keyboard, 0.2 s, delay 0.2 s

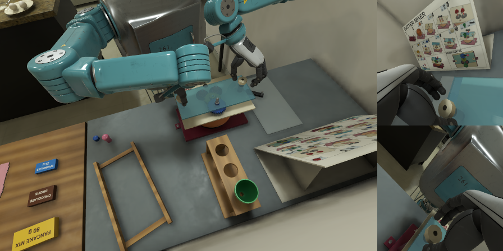R -61 428 357, 0 100 0, -36 0 93, 46, tips 15 16 124, 24 77 125, 6 77 125. L 152 427 412, 0 100 0, -92 0 40, 46, tips 15 -16 124, 24 -77 125, 7 -77 125. Base. Camera 603, -7 87 49, 100 8 0

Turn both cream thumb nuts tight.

R> a12 f1 w6 x9 thumb 0 1 0 L> d13 w4 x8
